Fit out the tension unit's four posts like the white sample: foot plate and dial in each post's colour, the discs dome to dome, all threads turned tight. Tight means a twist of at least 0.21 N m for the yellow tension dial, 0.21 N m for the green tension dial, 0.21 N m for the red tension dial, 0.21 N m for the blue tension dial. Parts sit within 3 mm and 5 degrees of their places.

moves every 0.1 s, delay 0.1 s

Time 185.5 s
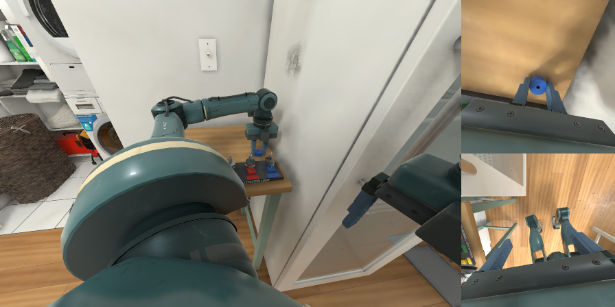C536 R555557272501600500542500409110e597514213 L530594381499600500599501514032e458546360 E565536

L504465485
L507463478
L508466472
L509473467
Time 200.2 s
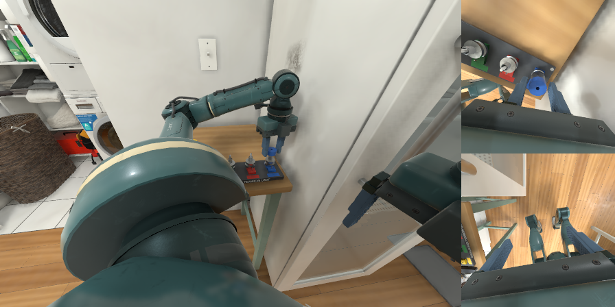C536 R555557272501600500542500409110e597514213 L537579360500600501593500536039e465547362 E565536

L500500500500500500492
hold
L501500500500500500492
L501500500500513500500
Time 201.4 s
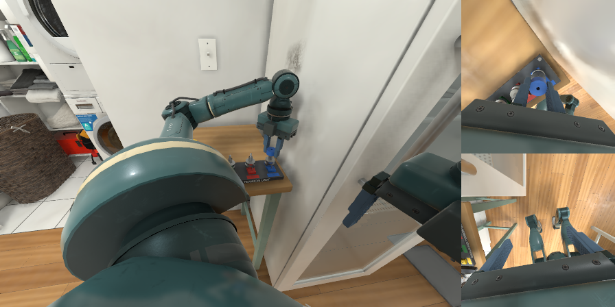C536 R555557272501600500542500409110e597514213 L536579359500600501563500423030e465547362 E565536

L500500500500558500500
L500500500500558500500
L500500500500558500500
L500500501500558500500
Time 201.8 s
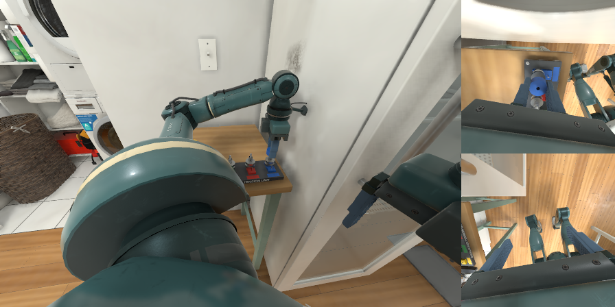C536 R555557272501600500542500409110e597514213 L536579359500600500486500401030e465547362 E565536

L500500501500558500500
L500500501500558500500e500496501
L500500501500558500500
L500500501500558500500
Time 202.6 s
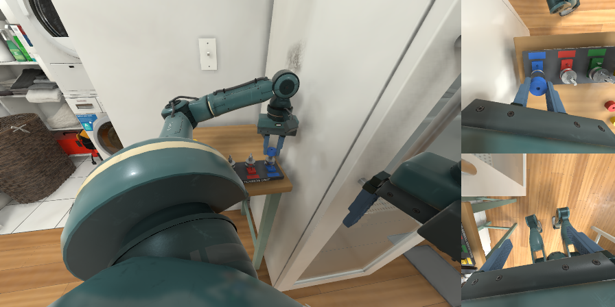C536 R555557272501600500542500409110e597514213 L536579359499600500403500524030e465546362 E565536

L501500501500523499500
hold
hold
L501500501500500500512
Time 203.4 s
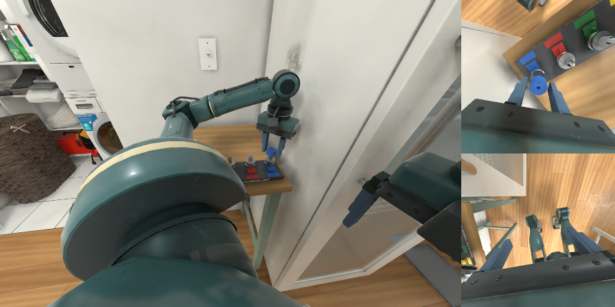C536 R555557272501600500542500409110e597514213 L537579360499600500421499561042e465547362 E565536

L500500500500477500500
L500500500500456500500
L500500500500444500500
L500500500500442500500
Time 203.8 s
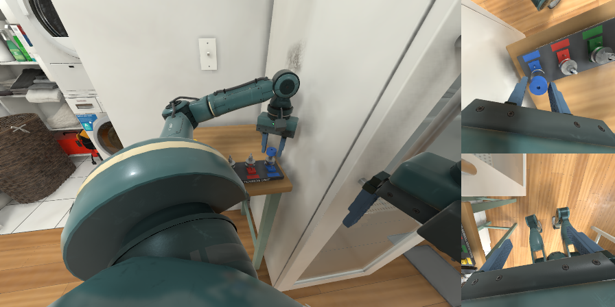C536 R555557272501600500542500409110e597514213 L537579360500600500406500534042e465547362 E565536

L500500500500442500500
L500500500500442500500
L500500500500442500500
L500500500500442500500
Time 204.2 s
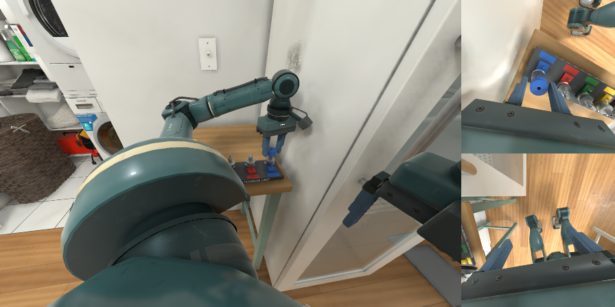C536 R555557272501600500542500409110e597514213 L537579360500600500412500453042e465547362 E565536

L500501499500442500500
L500500499500442500500
L500500500500442500500e500498500
L500500501499443500500
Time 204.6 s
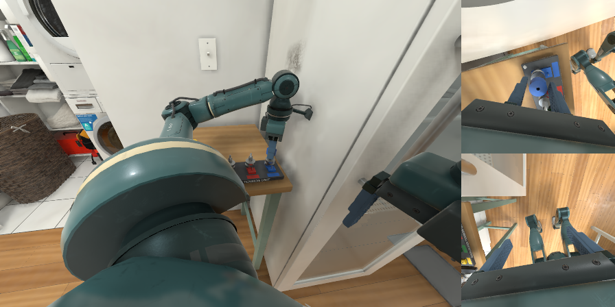C536 R555557272501600500542500409110e597514213 L537579359500600501476501403042e465547362 E565536

L500500501499443500500
L500500500500442500500
L500500499500442500500
L500500500500442500500
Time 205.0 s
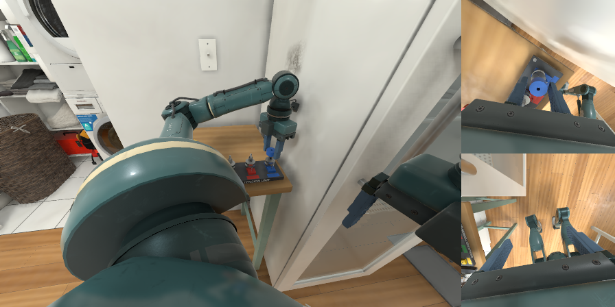C536 R555557272501600500542499409110e597514213 L537579360500600500555500417042e465547362 E565536

L500500500500442500500
L500500500500446500500
L500500500500465500500
hold
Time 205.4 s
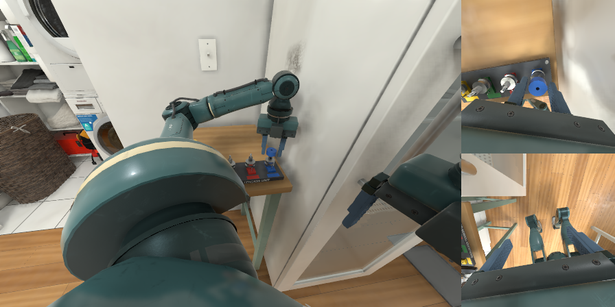C536 R555557272501600500542500409110e597514213 L537579359500600501599500483042e465547362 E565536

L500500500500498500500
hold
hold
L500500500500500500492
hold
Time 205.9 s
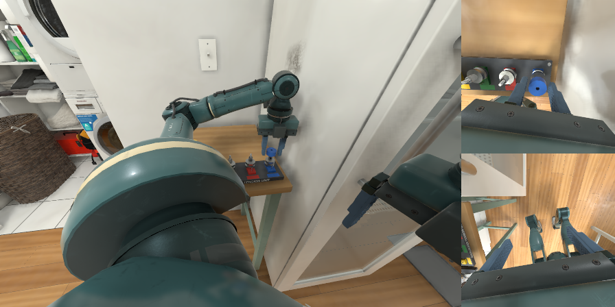C536 R555557272501600500542500409110e597514213 L537579360500600501600500495042e465547362 E565536

hold
L500500500500500500492
hold
hold
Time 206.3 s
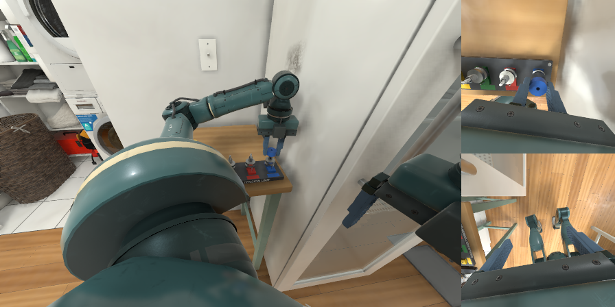C536 R555557272501600500542500409110e597514213 L536579360500600501600500496032e465547362 E565536

L500500500500504500500
L500500500500523500492
L501500500500544500500e499496501
L501500500500556500500
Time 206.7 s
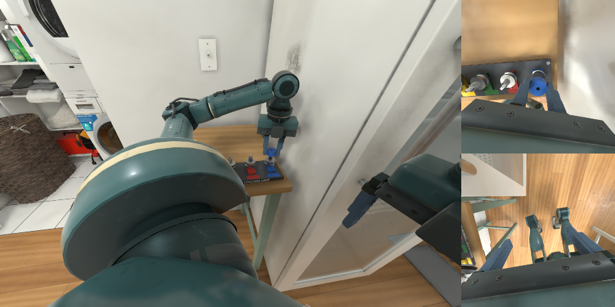C536 R555557272501600500542500409110e597514213 L536579360500600501597501474032e465547362 E565536

L500500500500558500500
L500500500500558500500
L500500500500558500500
L500500500500558500500
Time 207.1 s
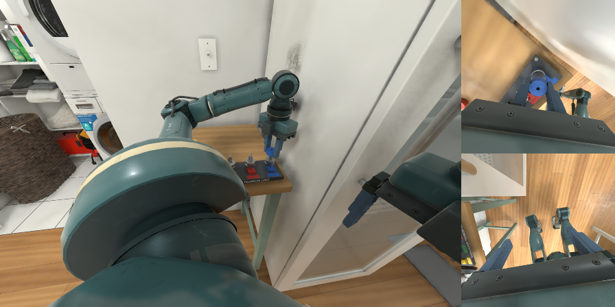C536 R555557272501600500542500409110e597514213 L537579360500600501546501411032e465546362 E565536

L500500500500558500500
L500500500500558500500
L500500500500557500500
L500500501500558500500
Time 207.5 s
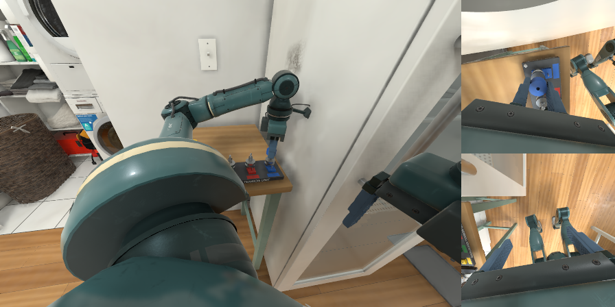C536 R555557272501600500542500409110e597514213 L537579359500600500465500406032e465547362 E565536

L500500501500558500500
L500500501500558500500
L500500501500558500500
L500500501500558500500
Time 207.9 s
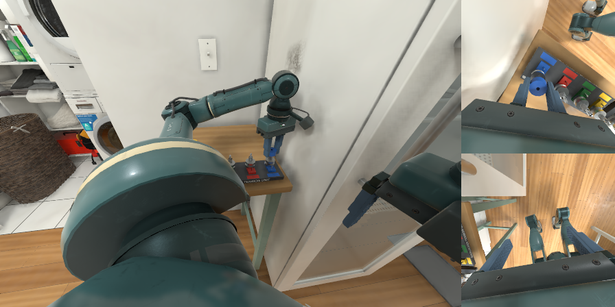C536 R555557272501600500542500409110e597514213 L537579359500600500407500463032e465547362 E565536

L500500501500558500500
L500500501500558500500e500496501
L501500501500554500500
L501500501500535500500
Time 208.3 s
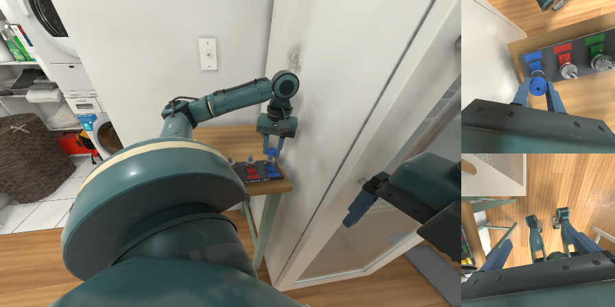C536 R555557272501600500542500409110e597514213 L536579359500600500410500543032e465547362 E565536

hold
hold
hold
L501500501501500500511
hold
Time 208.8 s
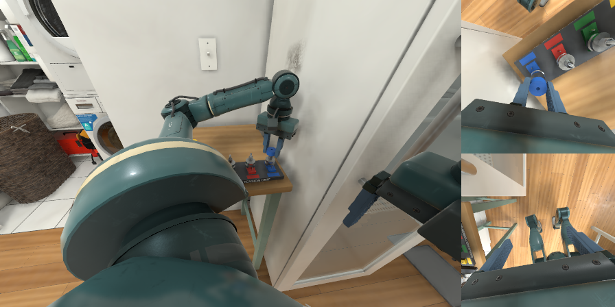C536 R555557272501600500542500409110e597514213 L536579359499600500421500561032e465546362 E565536

L501500500500500500500
L500500500
L500500500500487500500
L500500500500465500500
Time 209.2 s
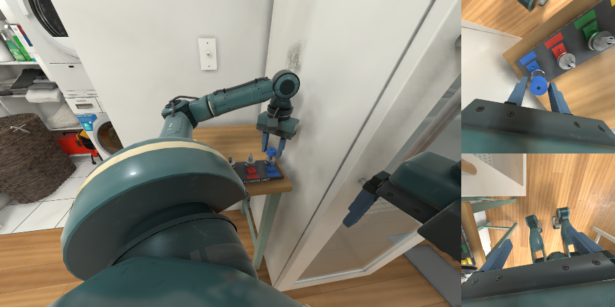C536 R555557272501600500542500409110e597514213 L537579360500600500421499561043e465546362 E565536

L500500500500449500500
L500500500500443500500
L500500500500442500500
L500500500500442500500
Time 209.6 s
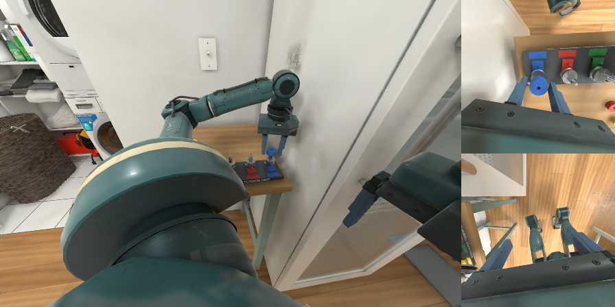C536 R555557272501600500542500409110e597514213 L537579360500600500400500503043e465546362 E565536

L500500500500442500500
L500500500500442500500
L500501500500443500500
L500501500500443500500
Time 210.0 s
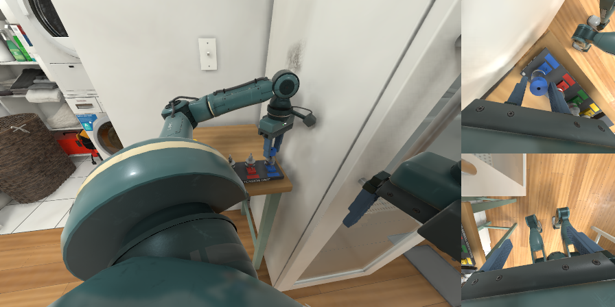C536 R555557272501600500542500409110e597514213 L537579360500600500431500428043e465546362 E565536

L500500500500442500500
L500499500500442500500
L500500500500442500500
L500500500500442500500
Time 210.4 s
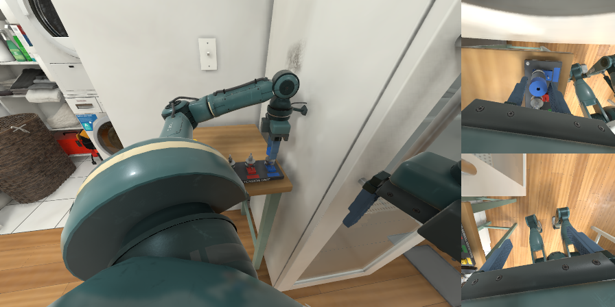C536 R555557272501600500542500409110e597514213 L537579360500600501507501400043e465547362 E565536

L500500500500442500500
L500500500500443500500e499498500
L500500500499442500500
L500500500500442500500
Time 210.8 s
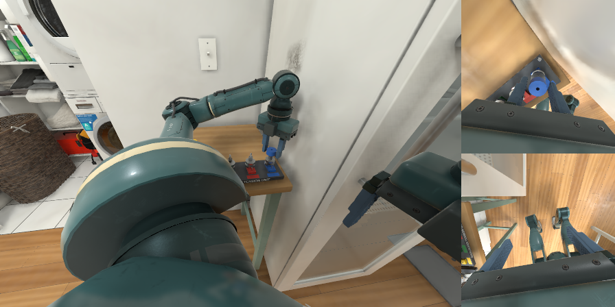C536 R555557272501600500542500409110e597514213 L537579360500600501578501438043e465547362 E565536

L500500500500454500500
L500500500500477500500
hold
hold
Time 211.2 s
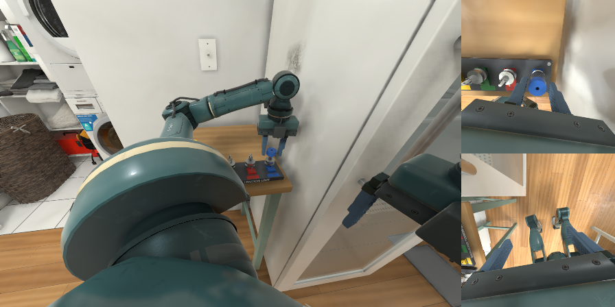C536 R555557272501600500542499409110e597514213 L537579360499600500600501495043e465547362 E565536

L500500500500500500492
hold
L500500500500500500492
hold
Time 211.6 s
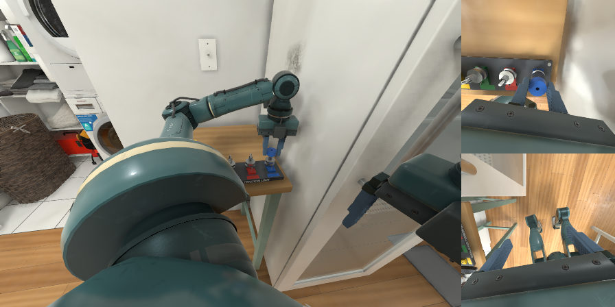C536 R555557272501600500542500409110e597514213 L537579360499600500600501496035e465547362 E565536

L501500500500500499492
hold
L500500500500504500492
L501500500500523500500
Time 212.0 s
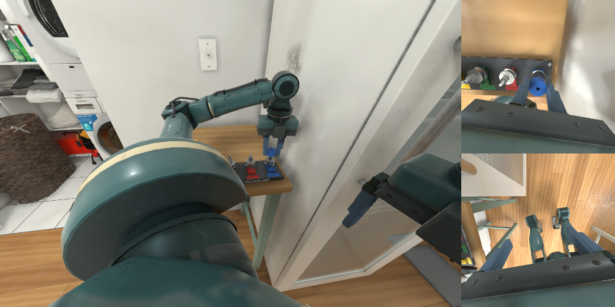C536 R555557272501600500542500409110e597514213 L536579360500600500600500496032e465547362 E565536

L501500500500545500500
L500500500500556500500
L500500500500558500500
L500500500500558500500
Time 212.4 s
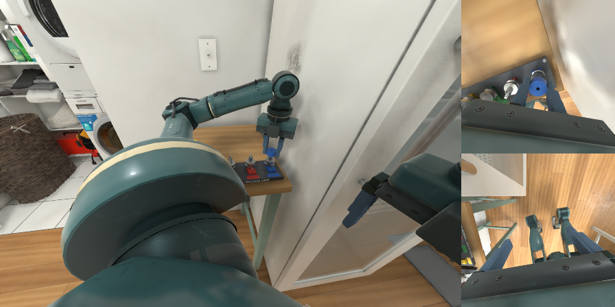C536 R555557272501600500542500409110e597514213 L537579360500600500584501446032e465547362 E565536

L500500500500558500500
L500500500500557500500e499496501
L500500500500558500500
L500500500500558500500
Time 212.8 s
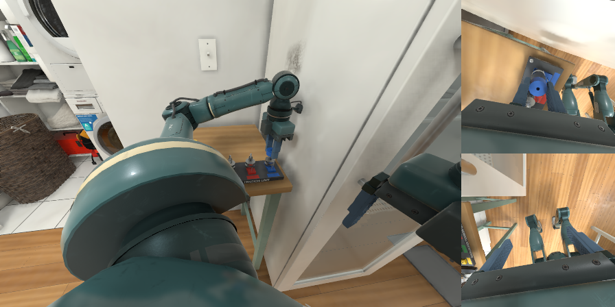C536 R555557272501600500542500409110e597514213 L537579359500600501517501401032e465547362 E565536

L500500501500558500500
L500500501500558500500
L500500501500558500500
L500500501500558500500
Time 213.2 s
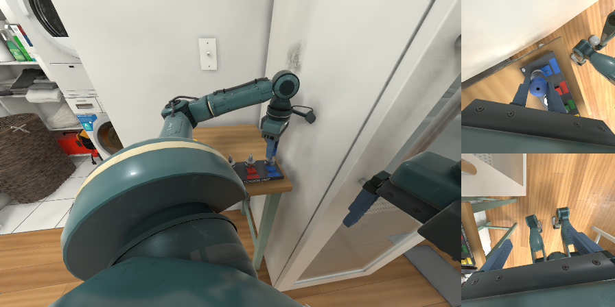C536 R555557272501600500542500409110e597514213 L537579359500600501438500422032e465546362 E565536

L500500501500558500500
L500500501500558500500
L500500501500558500500
L500500501500558500500
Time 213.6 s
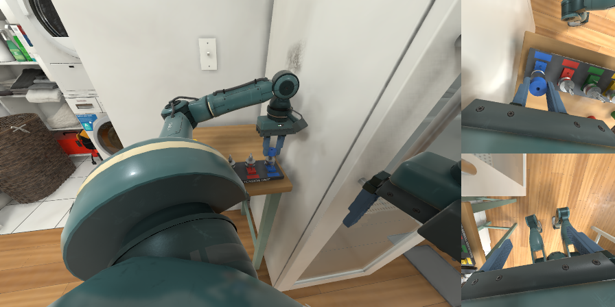C536 R555557272501600500542500409110e597514213 L536579359500600500400500493032e465547362 E565536

L501500501500554500500
L501500501500534500500
L501500501500513500500
hold
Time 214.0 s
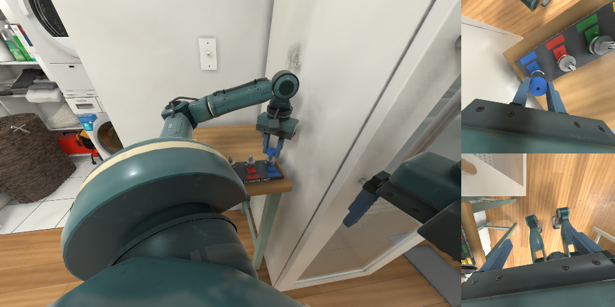C536 R555557272501600500542500409110e597514213 L536579359500600500420500560032e465547362 E565536

hold
L501500501500500500510
hold
hold
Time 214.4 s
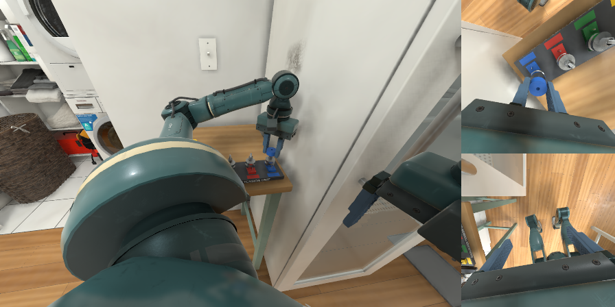C536 R555557272501600500542500409110e597514213 L536579359500600500421500562034e465547362 E565536

hold
L500500500500495500500
L500500500500476500500
L500500500500456500500
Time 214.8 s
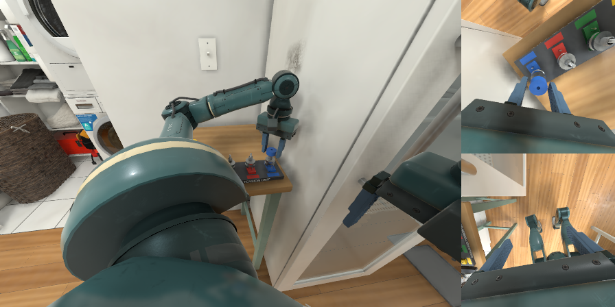C536 R555557272501600500542500409110e597514213 L537579360500600500420500560042e465547362 E565536

L500500500500445500500
L500500500500443500500e499498500
L500500500500442500500
L500500500500442500500
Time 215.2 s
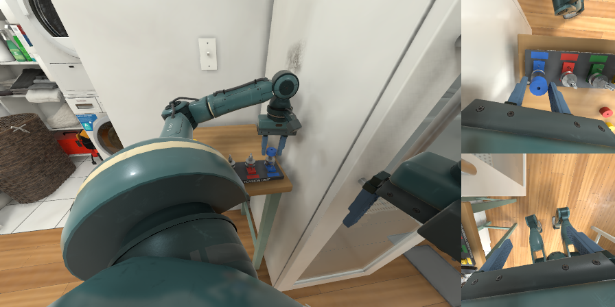C536 R555557272501600500542500409110e597514213 L537579360500600500400500493042e465547362 E565536

L500501500500442501500
L500500500500442500500
L500500500500442500500
L500500500500442500500
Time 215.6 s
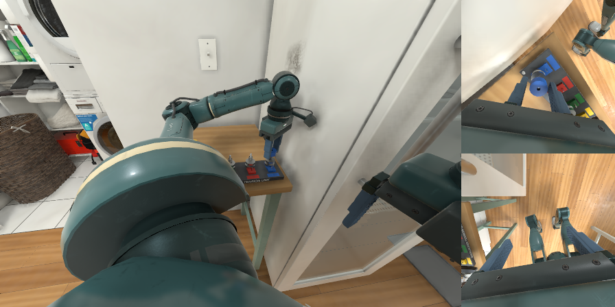C536 R555557272501600500542500409110e597514213 L537579360500600501438500421042e465547362 E565536

L500500500499442500500
L500500500500442500500e498495501
L500500500500442500500
L500499500500442500500
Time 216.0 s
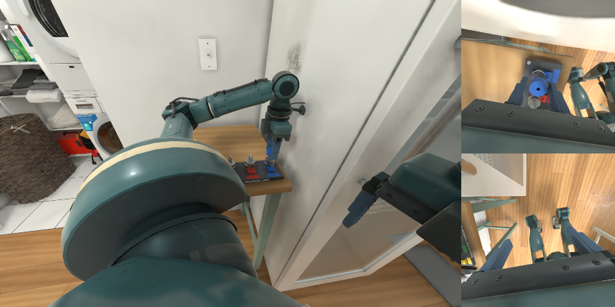C536 R555557272501600500542500409110e597514213 L537579360500600500517500401042e465547362 E565536

L499500500500442500500
L500500500500442500500
L500500500500442500500
L500500500500446500500
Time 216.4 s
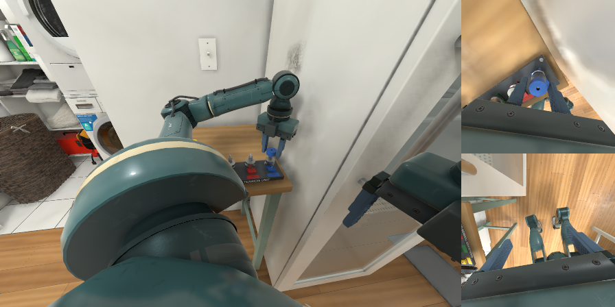C536 R555557272501600500542500409110e597514213 L537579360500600501584501446042e465546362 E565536

L500500500500465500500
hold
hold
hold
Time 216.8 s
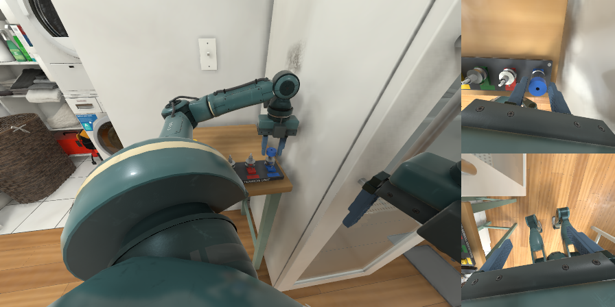C536 R555557272501600500542500409110e597514213 L537579360499600500600501496042e465546362 E565536

L500500500500500500492
hold
L500500500500500500492
L500500500500500499492
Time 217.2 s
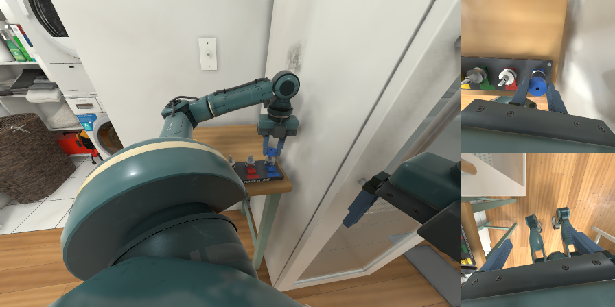C536 R555557272501600500542500409110e597514213 L536579360499600500600501496033e465546362 E565536

hold
hold
L501500500500513500492
L501500500500535500500
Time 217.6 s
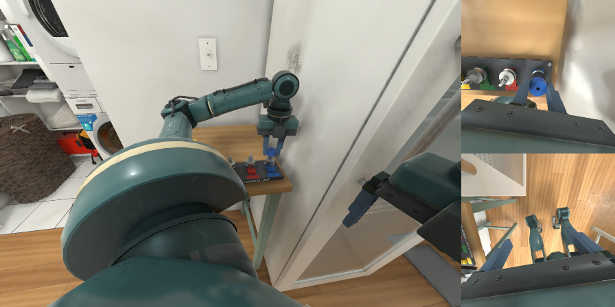C536 R555557272501600500542500409110e597514213 L536579360500600500600500494032e465546362 E565536

L500500500500551500500
L500500500500557500500
L500501500500559500500
L500501500500558500500
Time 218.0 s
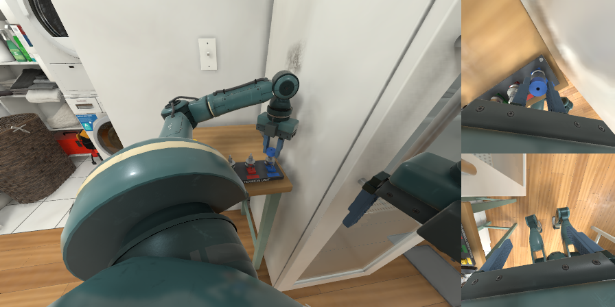C536 R555557272501600500542500409110e597514213 L536579360500600500571500430032e465546362 E565536

L500501500500558500500
L500501500500558500500
L500501500500558500500
L500501500500558500500
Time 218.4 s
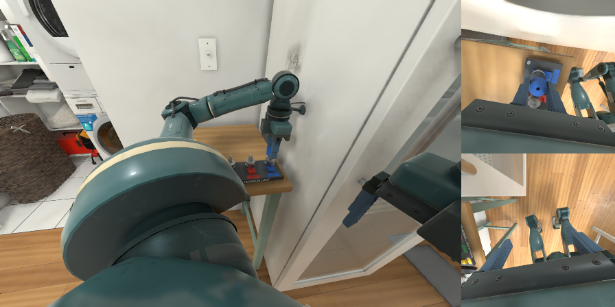C536 R555557272501600500542500409110e597514213 L537579359500600500496500400032e465547362 E565536

L500501501500558500500
L500501501500558500500
L500501501500557500500e499498500
L500501501500557500500
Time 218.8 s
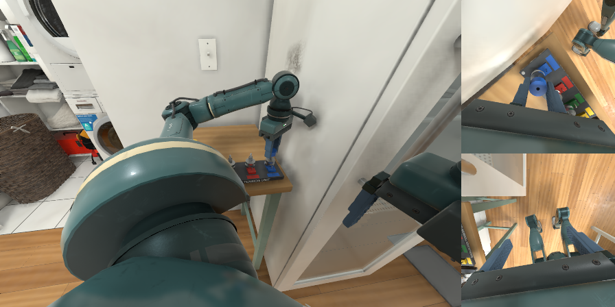C536 R555557272501600500542500409110e597514213 L537579359500600500423500436032e465547362 E565536

L500501501500558500500
L500501501500558500500
L500501501500558500500
L501501501500558500500
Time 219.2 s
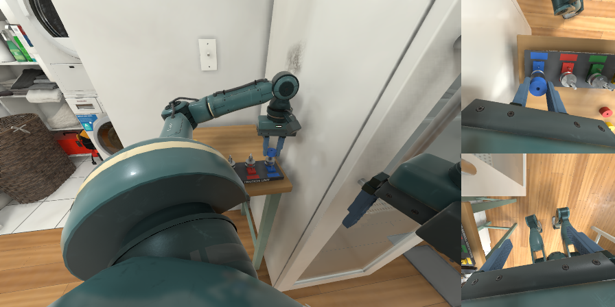C536 R555557272501600500542500409110e597514213 L536580359500600500401500514032e465547362 E565536

L501501501500545500500
L501501501500523500500
hold
hold
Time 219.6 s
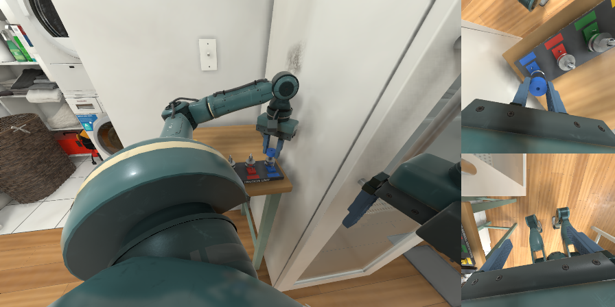C536 R555557272501600500542500409110e597514213 L536580359500600500421500561032e465547362 E565536

hold
L501501501500500500510
hold
hold
hold
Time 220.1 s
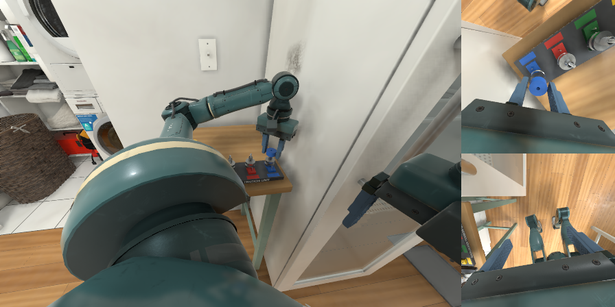C536 R555557272501600500542500409110e597514213 L537580360500600500421500562042e465547362 E565536

L500499500500488500500
L500499500500469500500
L500500500500455500500
L500500500500450500500
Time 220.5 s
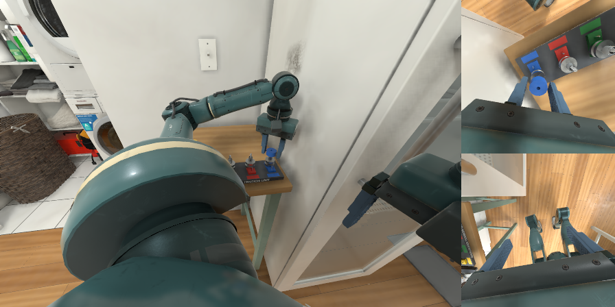C536 R555557272501600500542500409110e597514213 L537580360500600500411500545042e465547362 E565536

L500500500500449500500e499496501
L500500500500449500500
L500500500500450500500
L500500500500449500500
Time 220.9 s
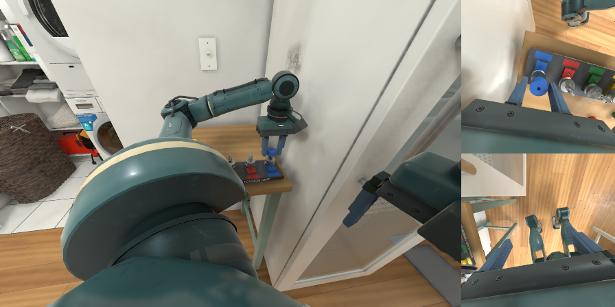C536 R555557272500600500542500409110e597514213 L537579360500600500403500474042e465546362 E565536

L500500500500449500500
L500500500500449500500
L500500500500450500500
L500500500500450500500
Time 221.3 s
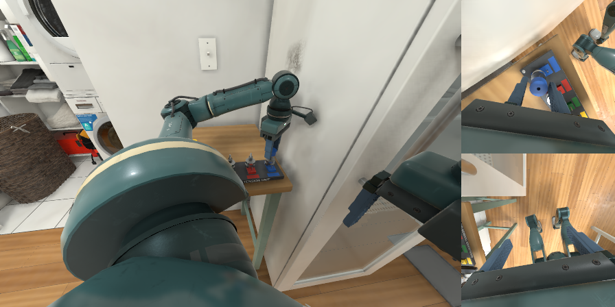C536 R555557272501600500542500409110e597514213 L537579360500600501446501416042e465546362 E565536

L500500500499449500500
L500500500499449500500
L500500500500449500500
L500500500500449500500
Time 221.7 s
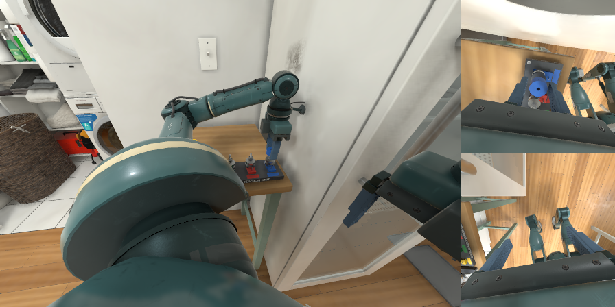C536 R555557272501600500542500409110e597514213 L537579360500600500515500401042e465546362 E565536

L500500500500461500500
L500500500500480500500
L500500500500494500500
hold
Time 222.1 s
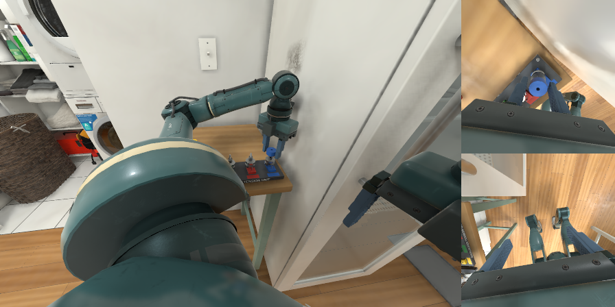C536 R555557272501600500542500409110e597514213 L537579360500600500564500423042e465547362 E565536

hold
L500500500500500500492
hold
hold
L500500500500501500492
